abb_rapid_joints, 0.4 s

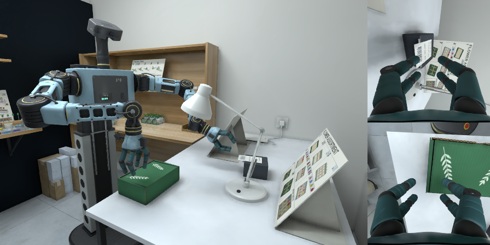R joints 68 37 -76 94 72 -91 -49, 492 -145 885, 0 -1 -100, -24 97 -1, 48, tips 19 -32 131, 19 32 131, -19 32 131, -19 -32 131. L joints 84 54 -120 95 2 -55 -65, 634 354 883, 85 30 -44, 41 15 90, 34, tips 19 25 131, 19 -25 131, -19 -25 131, -19 25 131. Torso joints 702. Base. Camera 1084 -568 1212, -63 75 -21, 77 64 1
T_ROB_R: MoveAbsJ [68.1,36.7,-76.4,94.0,72.2,-91.3,-49.0], vmax, fine, tool0;
T_ROB_R: g_MoveTo 47.8;
T_ROB_R: Set_thumb [18.7,-32.1,131.4];
T_ROB_R: Set_index [18.6,32.0,131.2];
T_ROB_R: Set_middle [-18.6,31.7,130.6];
T_ROB_R: Set_ring [-18.6,-32.0,131.0];
T_ROB_L: MoveAbsJ [83.7,53.8,-120.0,95.2,1.5,-55.5,-64.5], vmax, fine, tool0;
T_ROB_L: g_MoveTo 33.6;
T_ROB_L: Set_thumb [18.5,25.0,131.2];
T_ROB_L: Set_index [18.6,-24.8,130.8];
T_ROB_L: Set_middle [-18.6,-24.5,131.1];
T_ROB_L: Set_ring [-18.6,25.0,130.9];
Set_torso [701.6];
Set_base [0.0,0.0,0.0];

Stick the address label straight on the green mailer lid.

T_ROB_R: MoveAbsJ [68.1,36.8,-76.4,94.1,72.2,-91.3,-49.0], vmax, fine, tool0;
T_ROB_R: g_MoveTo 47.1;
T_ROB_R: Set_thumb [18.7,-32.0,131.4];
T_ROB_R: Set_index [18.6,31.6,131.2];
T_ROB_R: Set_middle [-18.6,31.3,130.7];
T_ROB_R: Set_ring [-18.6,-31.7,130.7];
T_ROB_L: MoveAbsJ [69.1,41.0,-118.7,72.6,-17.8,-56.9,-45.5], vmax, fine, tool0;
T_ROB_L: g_MoveTo 33.5;
T_ROB_L: Set_thumb [18.5,25.2,130.6];
T_ROB_L: Set_index [18.6,-24.9,130.8];
T_ROB_L: Set_middle [-18.6,-25.1,130.5];
Set_base [0.0,0.1,0.0];
